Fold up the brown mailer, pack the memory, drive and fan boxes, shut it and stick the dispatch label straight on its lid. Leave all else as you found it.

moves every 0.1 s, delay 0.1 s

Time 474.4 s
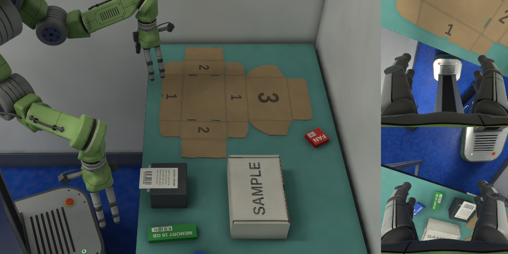C547 R441790450500600500464500593126t518426647i518574647m482574647r482426647e382743498 L465798596500600500536500407126t518574647i518426647m482426647r482574647e391756591

R499499500 L499499500
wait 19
Re501510499 Le499500500
Re502514498
Rt500501500i500499500m500499500r500501500e503515497 Lt500499500i500501500m500501500r500499500e501501500
R502500505t500507500i500494500m500494500r500506500 L499500502500495500500t500493500i500507500m500507500r500493500
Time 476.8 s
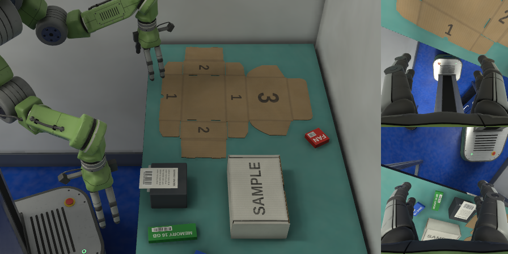C547 R441790450500600500464500593126t518426647i518574647m482574647r482426647e383748497 L465798596500600500536500407126t518574647i518426647m482426647r482574647e391757591

R506500511t500512500i500488500m500488500r500512500 L500499505501488500500t500488500i500512500m500512500r500488500
R510501519501500500500t500511500i500489500m500489500r500511500 L500500509501479501500t500489500i500511500m500511500r500489500
R514502526502500501500t500509499i500490499m500490499r500510499 L501500511501471502500t500491500i500511500m500511500r500489500
R520503533503501501500t500506500i500489500m500489500r500511500 L501500513501465502500t500494500i500511500m500511500r500489500
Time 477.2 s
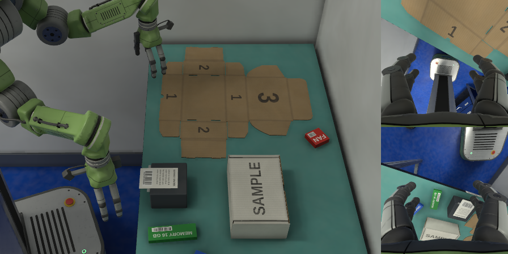C547 R444791456500600501464499593106t518439647i518561647m482561647r482439647e383749497 L465799599499600501556501417107t518561647i518439647m482439647r482561647e392756592

R524503538t500505500i500489500m500489500r500511500 L502499514502462502500t500495500i500511500m500511500r500489500
R526503542503500500500t500505500i500488500m500488500r500512500e508501497 L502500514502461502500t500495500i500511500m500511500r500489500e505496503
R527503544503500500500t500507500i500489497m500489497r500511497e511497497 L502499515501460502500t500493500i500511497m500511497r500489497e508492507
R527503544504501500500t500508500i500489492m500489492r500511492e515498497 L501500515501460502500t500492499i500511492m500511492r500489492e508492508
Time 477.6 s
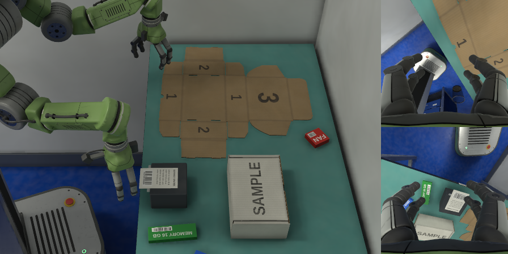C547 R455792473498600504464496593085t518446647i518547647m482547647r482452647e387749496 L467799605495600501591505460086t518554647i518452647m482452647r482548647e395754595

R527504545504501500500t500508500i500487486m500487486r500513486 L502500515501460503500t500492500i500512487m500512487r500488487e508492508
R527504544503500501500t500509496i500490487m500490487r500510487 L501500515500460503500t500491496i500511487m500511487r500489487e508494509
R528503545503500501500t500509492i500496493m500496493r500504493 L502499515499460502500t500491493i500504493m500504493r500496493e508493510
R528503545504501500500t500509490i500498497m500498497r500502497 L502500515499461502500t500491490i500502496m500502496r500497496e506494511
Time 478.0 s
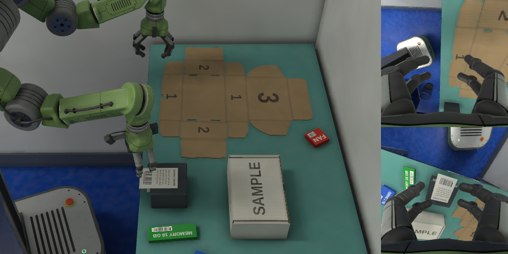C547 R467794491496600507465492593058t518458644i518532632m482532632r482468632e396751495 L467799611491600497598509517059t518543645i518468633m482468633r482532633e399751599

R528503545504501500500t500509489 L502499515499461503500t500491488e506494511
R527504544504501500500t500509497i500494497m500494497r500506497 L501499515499460503500t500491497i500506498m500506498r500494498
R528503544t500496504i500501499m500501499r500499499 L501499514499460502500t500504504i500500499m500500499r500500499
R528503544503500500500t500498501i500501500m500501500r500499500 L501499514498460501500t500502501r500501500
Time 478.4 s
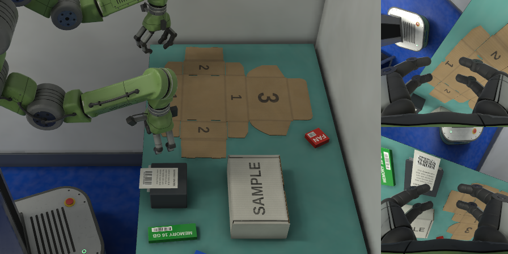C547 R479796511495599512467487593044t518469635i518529630m482529630r482471630e408752499 L469799617491599490572513568045t518531635i518471630m482471630r482529630e401749603

R528503544504500500500t500502494i500500501m500500501r500500501 L500500515498460501500t500497495i500502500m500502500r500499500
R527503543504501500500t500511494i500488496m500488496r500512496 L501500515498460501500t500489494i500513496m500513496r500488496
R527503543504501500500t500501497i500501500m500501500r500499500 L501500515497460501500t500499497i500499500m500499500r500501500
R524502539t500499498 L500499514497461500500t500501498
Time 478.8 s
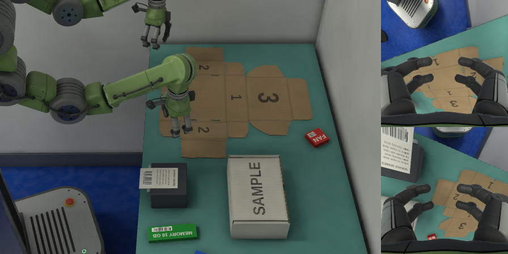C547 R490798529493599516467483593037t518472632i518525629m482525629r482475629e422751505 L470799623497599483523517596036t518528632i518476628m482476628r482524628e399749608

R521501533503501499500 L500499513497464500500i500493502m500493502r500507502
R516501525i500503501m500503501r500497501 L499499510498470500500i500497501m500497501
R512500518 L499499508499477501500
R506500510502500499500 L499499504499487501500
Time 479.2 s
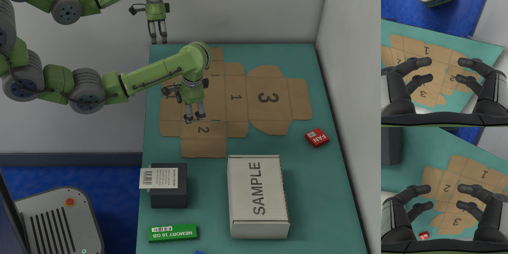C547 R499799543493598518468480593046t518469630i518531630m482531630r482469630e430748510 L471800628506598480475521595045t518531631i518470630m482470630r482530630e397751610

L499499501500495500500
hold
R499499498500500500500 L499499499
R499499499
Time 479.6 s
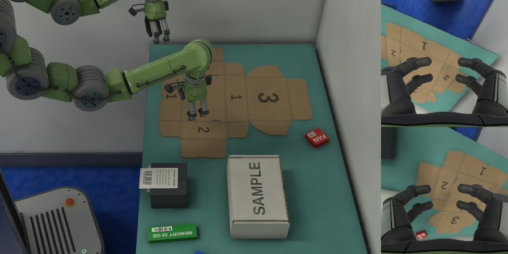C547 R500799545493598520468479592046t518469630i518531631m482531631r482469631e430748510 L471799629507598481468521592045t518531631i518469630m482469630r482530630e396751610

hold
hold
hold
R498499499 L498498499
hold
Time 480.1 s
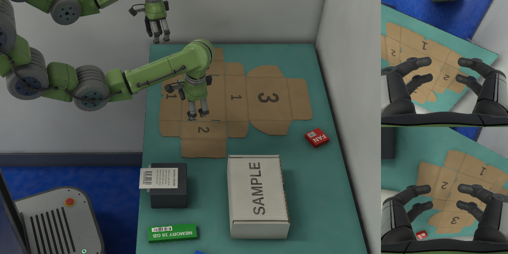C547 R500799544493598520468479592046t518469630i518531631m482531631r482469631e430748510 L471799629507598481468521592045t518531631i518469630m482469630r482530630e396751610

L498499499
hold
hold
B501501499
B506505495
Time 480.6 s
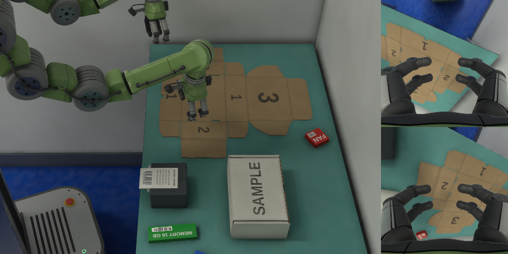C547 R500799544493598520468479592046t518469630i518531631m482531631r482469631e430748510 L471799629507598481468521592045t518531631i518469630m482469630r482530630e396751610

R499499500 B514512488
B523521479
B531528472
B538534466
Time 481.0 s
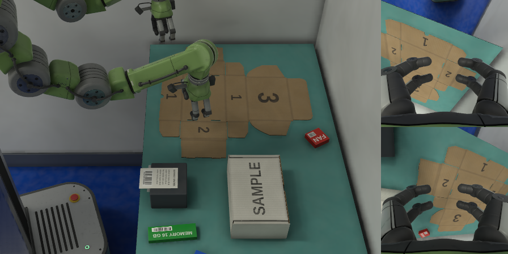C547 R505799545494598520473479594046t518469630i518531631m482531631r482469631e434748516 L480799631506598481473520594045t518531631i518469630m482469630r482530630e406751618

B544538461
B548542457
B551543455
B551543454
